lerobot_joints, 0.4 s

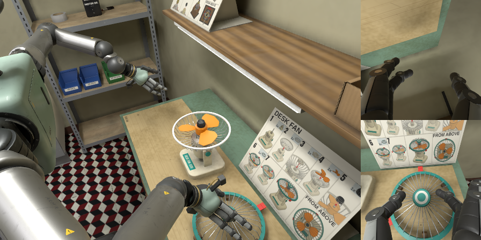R joints 95 69 -127 125 -21 -47 -151, 556 -303 151, 71 0 -71, 0 -100 0, 64, tips 0 -42 145, 23 101 131, 0 39 146, -23 101 131. L joints 110 81 -123 129 -40 -44 11, 566 378 256, 76 11 -64, 16 93 34, 79, tips 0 72 143, 23 -54 152, 0 -24 147, -23 -59 152. Torso joints 802. Base. Camera 310 -695 850, 24 75 -61, 92 -37 -10
{"right_j1.pos": 94.7, "right_j2.pos": 68.6, "right_j3.pos": -126.8, "right_j4.pos": 124.7, "right_j5.pos": -21.1, "right_j6.pos": -46.9, "right_j7.pos": -151.1, "right_grip.pos": 51, "right_thumb_x.pos": 0.0, "right_thumb_y.pos": -42.0, "right_thumb_z.pos": 145.0, "right_index_x.pos": 23.0, "right_index_y.pos": 100.6, "right_index_z.pos": 131.0, "right_middle_x.pos": 0.0, "right_middle_y.pos": 39.5, "right_middle_z.pos": 146.4, "right_ring_x.pos": -23.0, "right_ring_y.pos": 100.8, "right_ring_z.pos": 130.8, "left_j1.pos": 110.1, "left_j2.pos": 81.1, "left_j3.pos": -123.0, "left_j4.pos": 129.4, "left_j5.pos": -39.8, "left_j6.pos": -43.8, "left_j7.pos": 11.0, "left_grip.pos": 63, "left_thumb_x.pos": 0.0, "left_thumb_y.pos": 72.3, "left_thumb_z.pos": 143.1, "left_index_x.pos": 23.0, "left_index_y.pos": -54.4, "left_index_z.pos": 152.2, "left_middle_x.pos": 0.0, "left_middle_y.pos": -24.4, "left_middle_z.pos": 146.9, "left_ring_x.pos": -23.0, "left_ring_y.pos": -59.2, "left_ring_z.pos": 152.1, "t1.pos": 802.2, "forward.pos": 0.0, "left.pos": 0.0, "turn_left.pos": 0.0}

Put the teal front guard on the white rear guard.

{"right_j1.pos": 94.7, "right_j2.pos": 68.6, "right_j3.pos": -126.8, "right_j4.pos": 124.7, "right_j5.pos": -21.2, "right_j6.pos": -46.9, "right_j7.pos": -150.9, "right_grip.pos": 51, "right_thumb_x.pos": 0.0, "right_thumb_y.pos": -41.7, "right_thumb_z.pos": 145.2, "right_index_x.pos": 23.0, "right_index_y.pos": 103.7, "right_index_z.pos": 127.9, "right_middle_x.pos": 0.0, "right_middle_y.pos": 39.8, "right_middle_z.pos": 146.5, "right_ring_x.pos": -23.0, "right_ring_y.pos": 103.1, "right_ring_z.pos": 128.6, "left_j1.pos": 110.1, "left_j2.pos": 81.2, "left_j3.pos": -122.9, "left_j4.pos": 129.4, "left_j5.pos": -39.8, "left_j6.pos": -43.8, "left_j7.pos": 11.0, "left_grip.pos": 74, "left_thumb_x.pos": 0.0, "left_thumb_y.pos": 87.3, "left_thumb_z.pos": 137.6, "left_index_x.pos": 23.0, "left_index_y.pos": -36.0, "left_index_z.pos": 151.8, "left_middle_x.pos": 0.0, "left_middle_y.pos": -24.2, "left_middle_z.pos": 147.0, "left_ring_x.pos": -23.0, "left_ring_y.pos": -41.9, "left_ring_z.pos": 152.8, "t1.pos": 802.2, "forward.pos": 0.0, "left.pos": 0.0, "turn_left.pos": 0.0}
